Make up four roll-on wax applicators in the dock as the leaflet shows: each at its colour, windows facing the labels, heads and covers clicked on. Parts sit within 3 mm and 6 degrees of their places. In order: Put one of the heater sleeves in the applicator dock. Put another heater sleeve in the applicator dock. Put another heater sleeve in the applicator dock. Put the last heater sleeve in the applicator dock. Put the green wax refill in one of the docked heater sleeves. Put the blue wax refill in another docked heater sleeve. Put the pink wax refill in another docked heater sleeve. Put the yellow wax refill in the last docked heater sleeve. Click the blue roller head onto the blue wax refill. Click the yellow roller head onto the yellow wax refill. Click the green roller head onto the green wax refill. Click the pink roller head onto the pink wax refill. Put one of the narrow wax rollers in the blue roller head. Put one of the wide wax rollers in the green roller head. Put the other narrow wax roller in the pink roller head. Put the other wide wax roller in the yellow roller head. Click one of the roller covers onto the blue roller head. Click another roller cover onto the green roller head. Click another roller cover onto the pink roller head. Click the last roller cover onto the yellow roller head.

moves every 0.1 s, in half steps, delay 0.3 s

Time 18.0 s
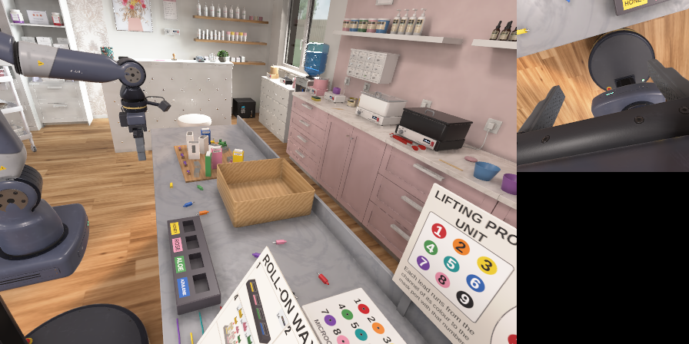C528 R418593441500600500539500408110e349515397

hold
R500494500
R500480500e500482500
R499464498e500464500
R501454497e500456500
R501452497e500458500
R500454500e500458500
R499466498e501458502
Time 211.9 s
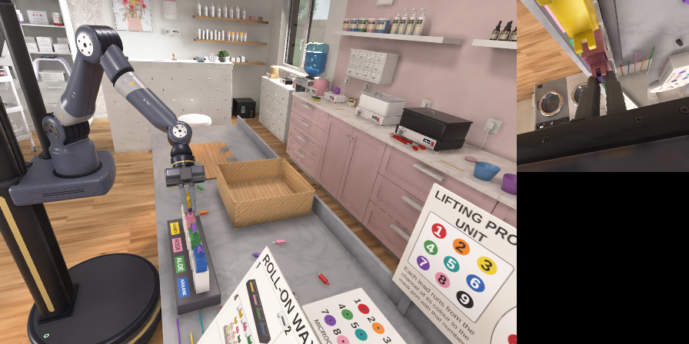C528 R462622407523577440593500536014e390521462

R498460505503500501500
R492442529
R481438565505500502500
R471450595508500503516
R467474610511500504500
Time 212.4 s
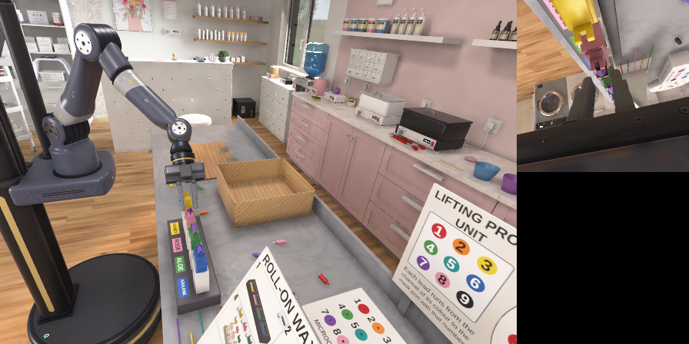C528 R462619407523577441593501536024e388519463

R466494617512500505500
R463506620512500507500
R462512619514500506500
R464518618514500506500
R464522618514500506500
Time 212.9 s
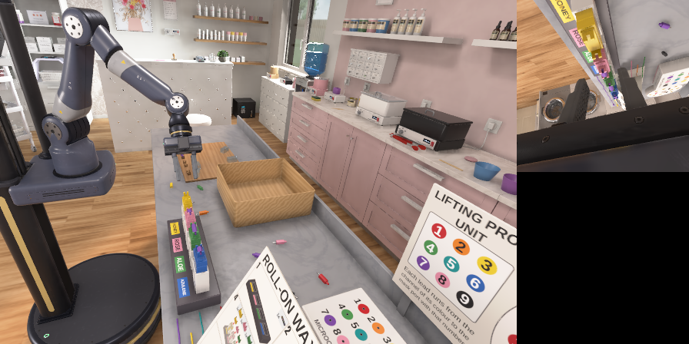C528 R455608432521582447593500537040e376510475

R465524620516500506500
R465526620516500506500
R463528616516500506500
R465530620517498507500
R466530617517498507500
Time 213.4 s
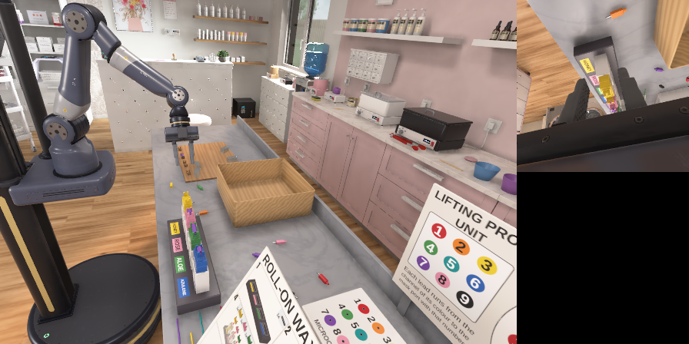C528 R445613465517589458593500537040e371508484

R464532618517500507500
R462532619517500507500
R464534618517500507500
R466534617517500507500
R464534618516500506500
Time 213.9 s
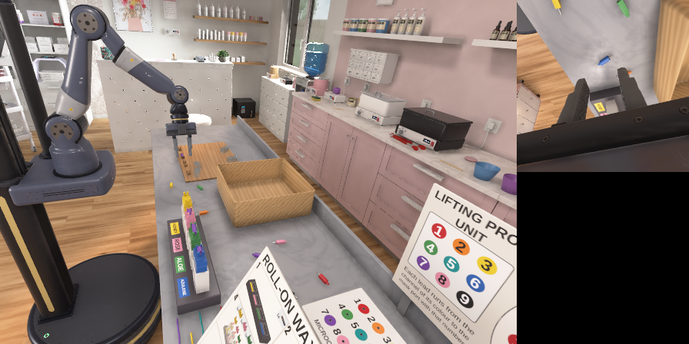C528 R435621497512595471592500538040e371508493

R466534617516500506500
R466534617516500506500
R466534612514500506500
R466536612513500505500
R467540614513500505500
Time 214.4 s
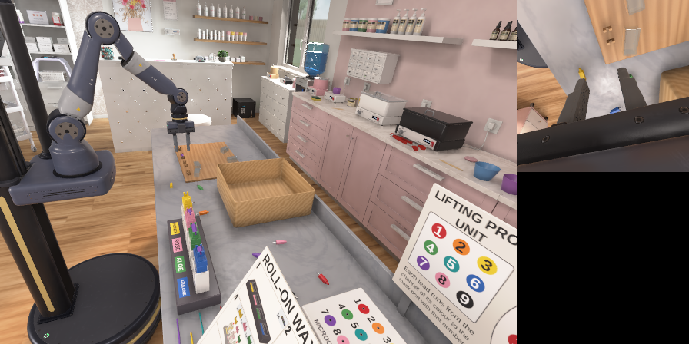C528 R426630529506599485592500538040e373512506

R466542612513500505500
R466546608511500504500
R473548587508500503500
R483548553505500502500
R492536524
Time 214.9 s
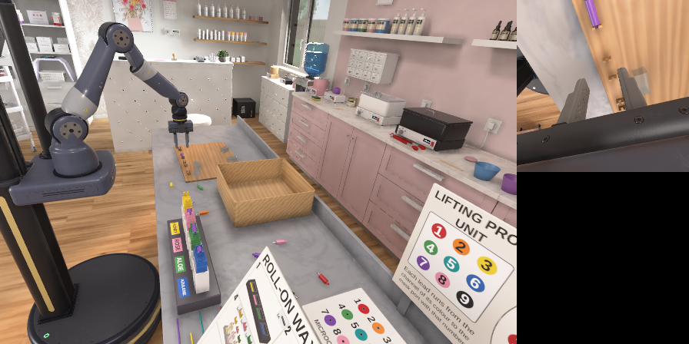C528 R417640560501600496592500539040e376520521

R496514506503500501500
R499502498
hold
hold
hold
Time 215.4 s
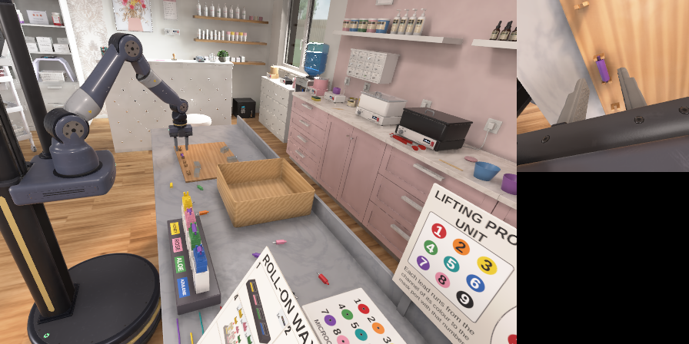C528 R412650574500600499592500539040e378528531

hold
R500498496
hold
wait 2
R497520499500498500486
R496542500
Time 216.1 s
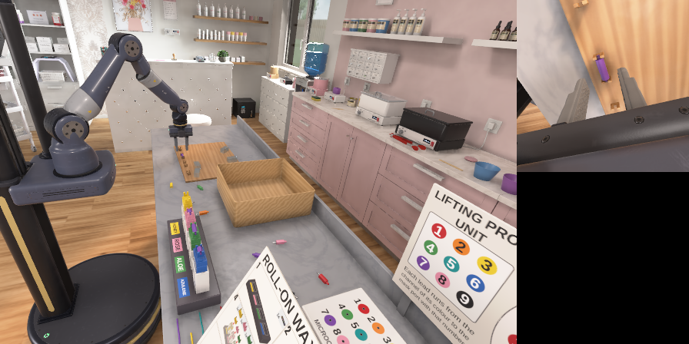C528 R413650573500600500592500539040e378528531

R497544499
R499532498
R499516498
hold
hold
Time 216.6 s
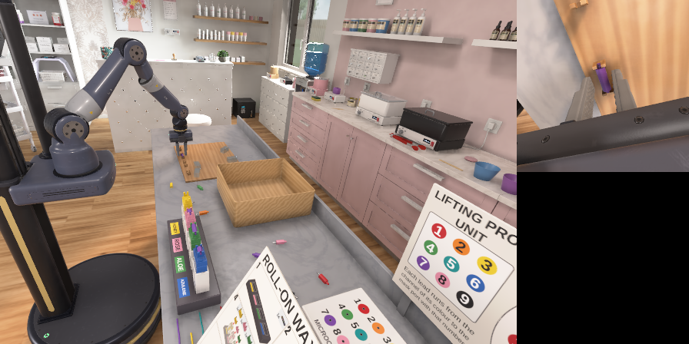C528 R412658574500600500592501540026e380532534

R498498496502500499474
hold
hold
hold
hold
hold
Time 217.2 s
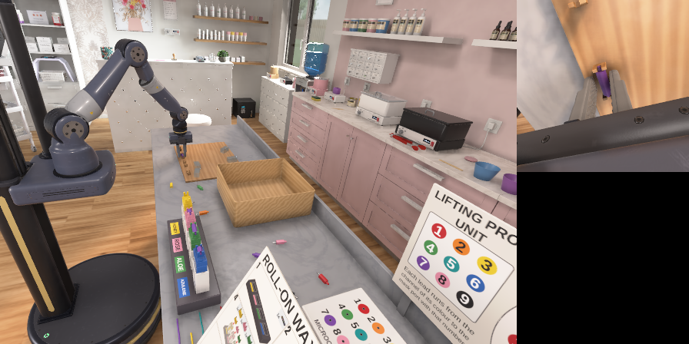C528 R412659573500600500592500540015e381533535

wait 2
R500480496
R503462488
R512446456
R521442421
R529444395
R531452387
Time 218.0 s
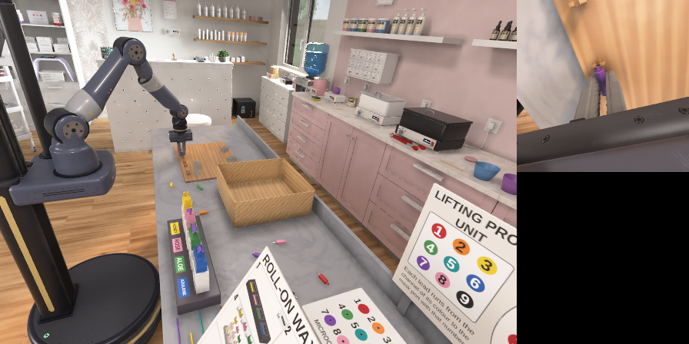C528 R412655573500600500592500540011e380530533

R532456384
R533460381
R534462379498502501500
R534464379
R534466379497502499500
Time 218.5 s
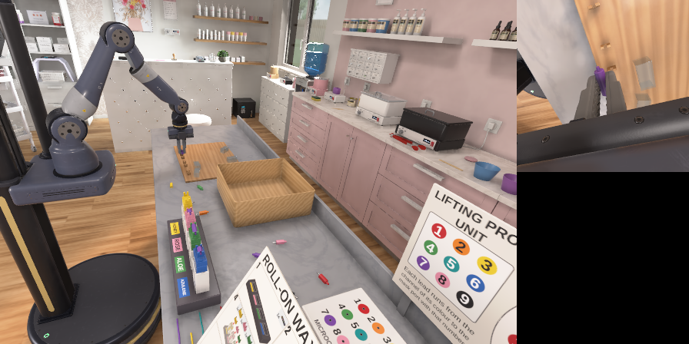C528 R420641546500600501592500540011e378517513

R533466377
R534468379
R535468380
R536470378498502501500
R537468375
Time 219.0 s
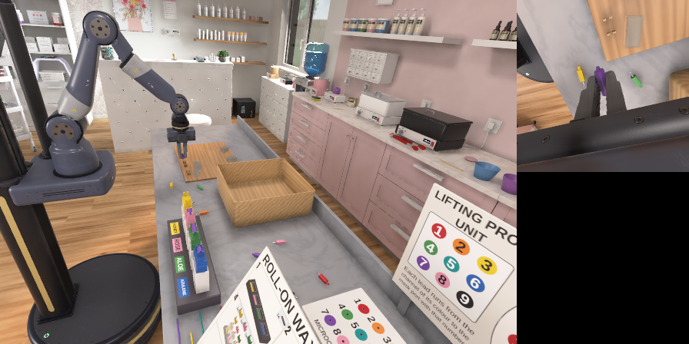C528 R430632513500600501592500538011e376511495

R534470379
R536472378499502498500
R535474376
R535474376
R536476378
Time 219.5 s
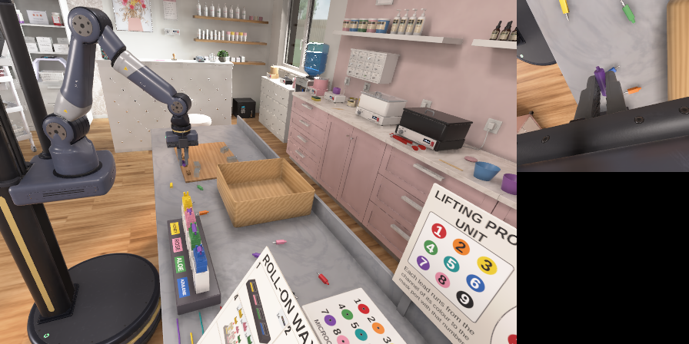C528 R439623480499600501593500537011e376510481

R536478378
R534484379
R532492384498502501500
R523510415
R515524448
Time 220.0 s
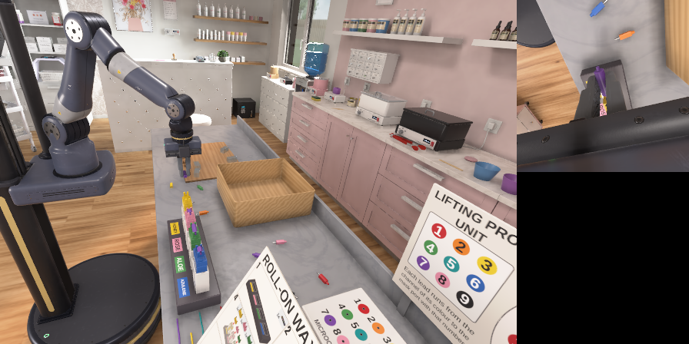C528 R449616447500600501593500537011e381514467

R506518479
R500506496499500498500
hold
hold
hold
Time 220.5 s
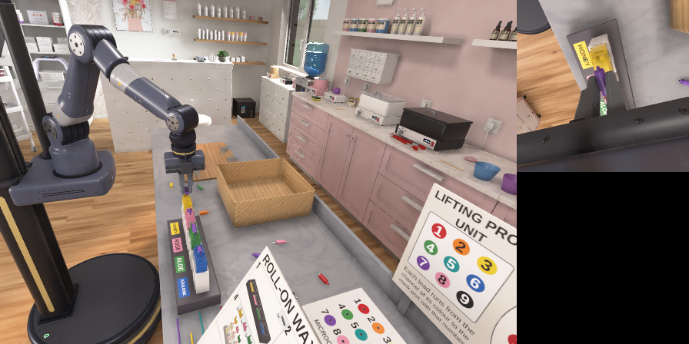C528 R455619427499600500593501536011e388521458

hold
R499498503
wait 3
R497516504
R496530506503498501500
R497530504
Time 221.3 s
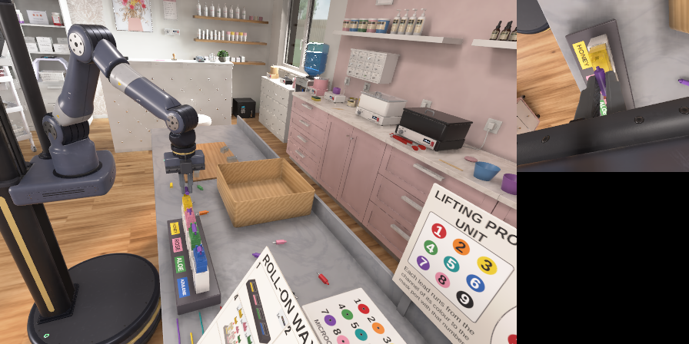C528 R455619427500600500593500536011e388520458

R498522501
hold
hold
hold
R498500501500500500513
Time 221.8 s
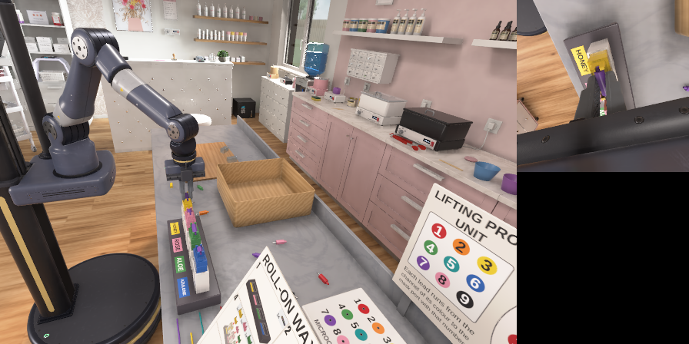C528 R455625428499600501593500537011e390522457

hold
hold
hold
R498494501
R499474503
R503452514
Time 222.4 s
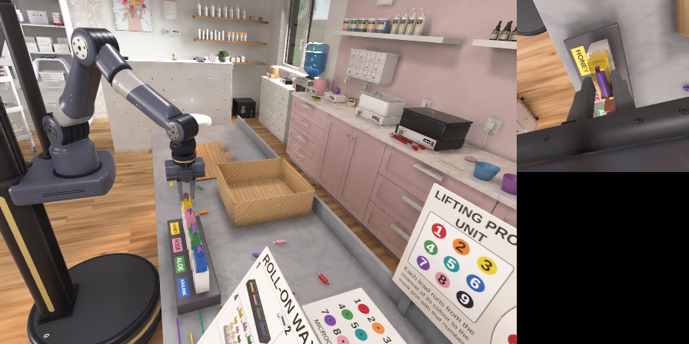C528 R455625428499600501593500537024e390522457

R508448552
R515458590500498500540
R519480611
R519496620500498500500
R519506620
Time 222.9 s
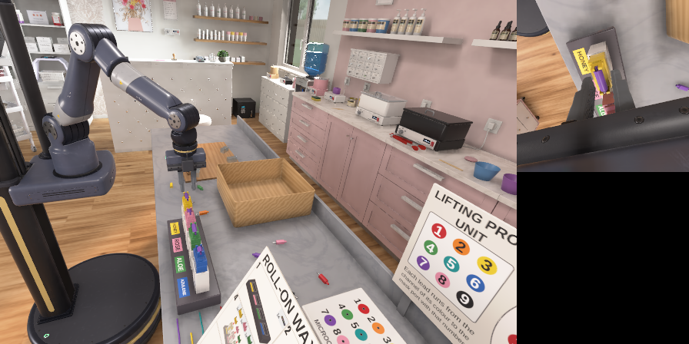C528 R456617433500600501593500537024e387519461

R520510619502498499500
R519516616502496499500
R519520616500496500500
R518522618
R519522617500498500500
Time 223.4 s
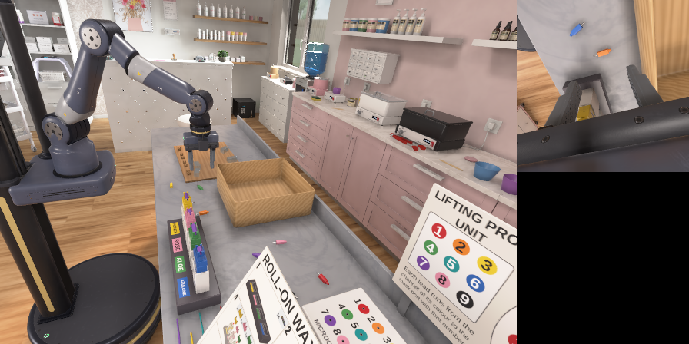C528 R461616465500600501592500538064e388517474

R519522616502496499500
R519526616502496499500
R518526614502496499500
R519526616
R519526616500498500500
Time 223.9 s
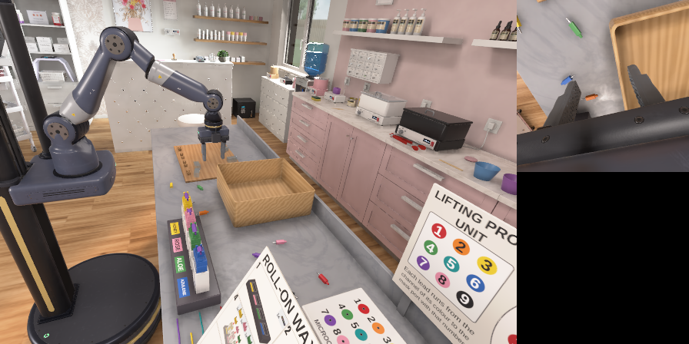C528 R466622497499600500591501541064e394522488

R518528614500496500500
R519530616
R519530611501498497500
R517532612501498497500
R516534610502498499500
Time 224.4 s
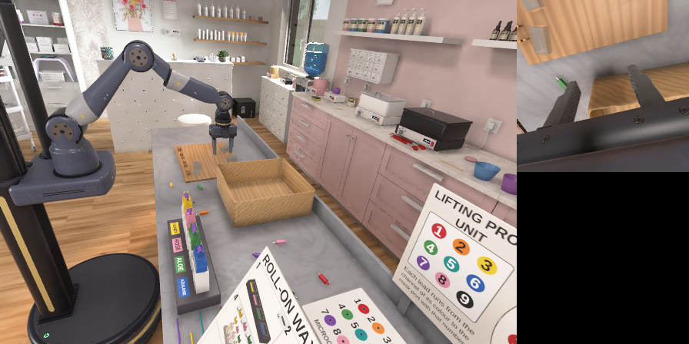C528 R472630530499600500590501544064e402533504

R519538607502498499500
R517544599500498500500
R510544566500498500500
R504540536
R502522513
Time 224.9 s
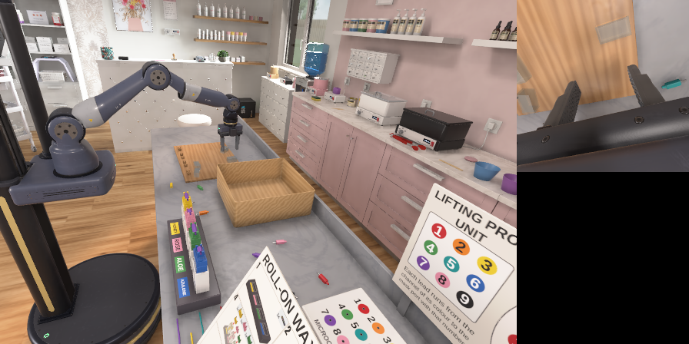C528 R477639561500600500589500546064e408552522

hold
hold
hold
hold
hold
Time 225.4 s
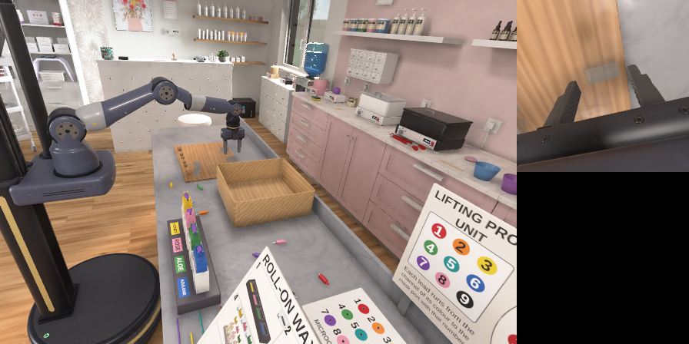C528 R478648571499600500589501547064e410565528

R500498496
hold
R500498496
hold
hold
hold
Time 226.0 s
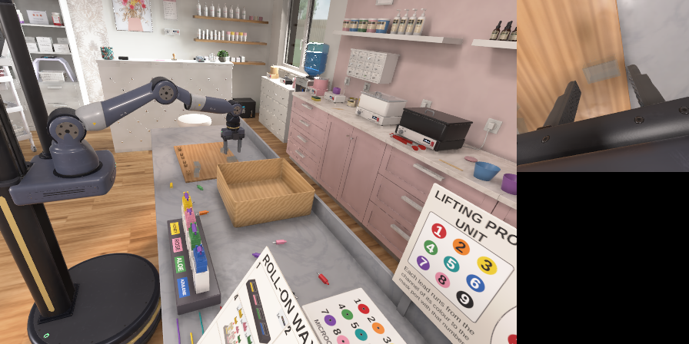C528 R479647571500600500589500546064e410565528

R495524498
R493550499
R495556498
R496542497
R498522496
hold
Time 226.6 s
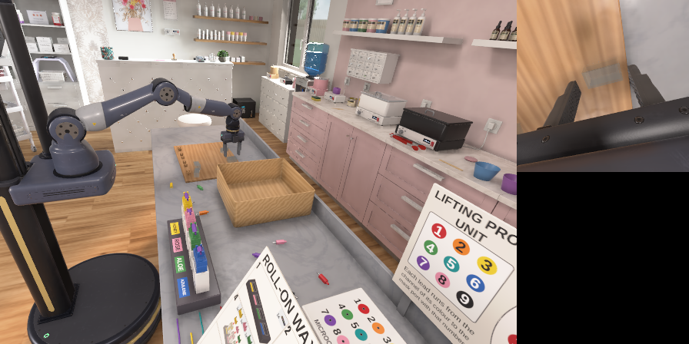C528 R478653571500600500589500547064e411567528

hold
R497496499502500499474
hold
R499498498500500500500
hold
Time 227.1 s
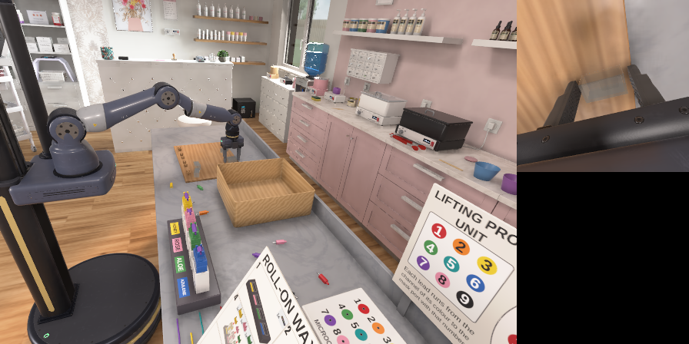C528 R478659571500600500589500547064e412570529

hold
hold
R498472496500502500500
R500442491500506500500
R498414470500510500500
R496402446500516500500
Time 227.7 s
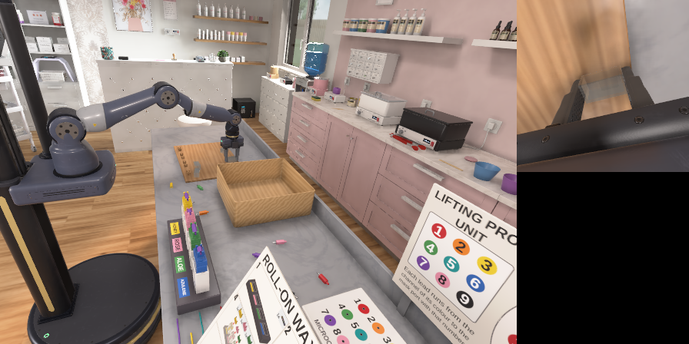C528 R478659571500600500589500547049e412570528

R495408422500522500500
R495426402500524500500
R495440389500526500500
R493452385499528503500
R494462383499530503500
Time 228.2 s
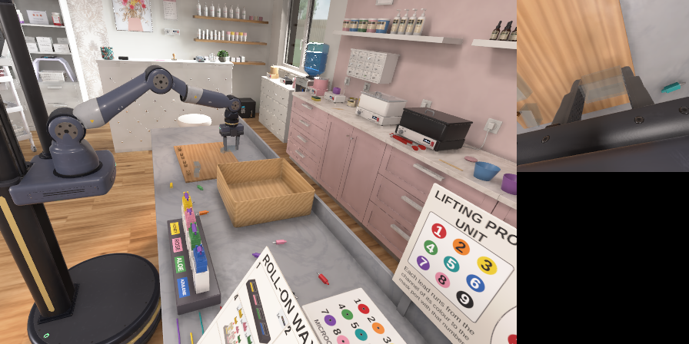C528 R478638560500600500594500535049e408551521

R494468378498532501500
R494474378500532500500
R493478377500534500500
R493482377498534501500
R492484375498536501500
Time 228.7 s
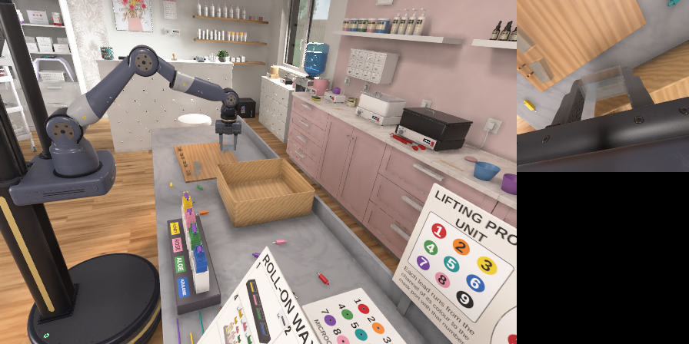C528 R476625529500600501600500508049e403534504

R490486376500538500500
R493488377500538500500
R493492377498536501500
R493494377498536501500
R491494377497536499500
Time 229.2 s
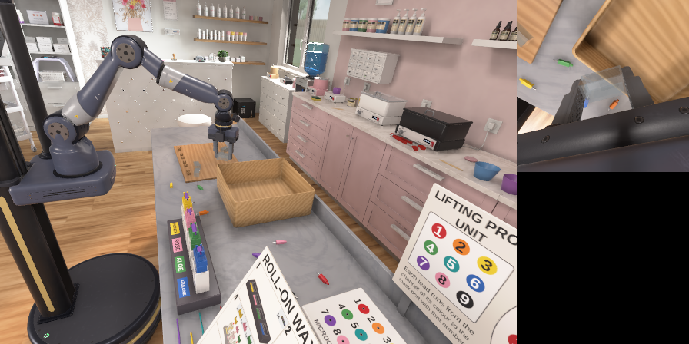C528 R475621495500600501597500474049e400526487

R491494377497536499500
R493494377500536500500
R493496377500536500500
R492496375500534500500
R491494377498532501500
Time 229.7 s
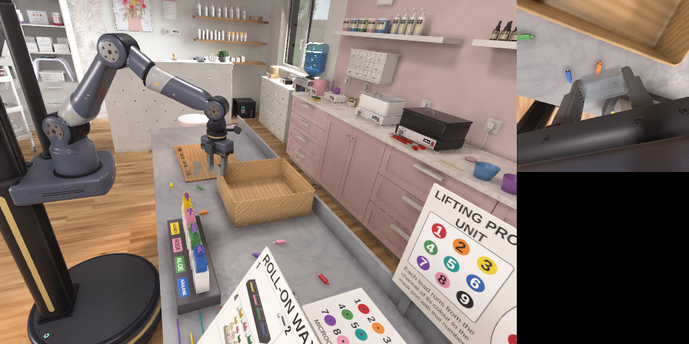C528 R473619461500600500582500443049e398525472

R492494375498532501500
R493496377499530498500
R493496377499528498500
R492494379498524501500
R491494382498522501500
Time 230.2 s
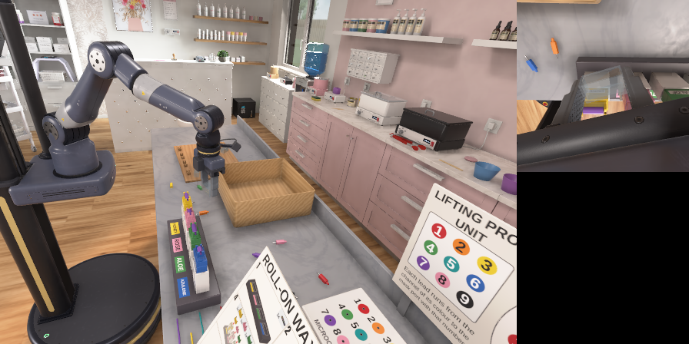C528 R472618427499600500560501420049e399531456

R492496384499520498500
R493498408499514498500
R494498438500508500500
R497496470498504501500
R498498492
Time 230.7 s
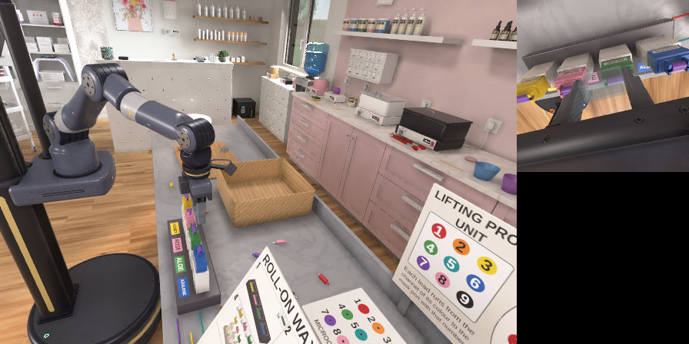C528 R471617393500600501539501408049e401544439

hold
hold
hold
R498498501
B500495500
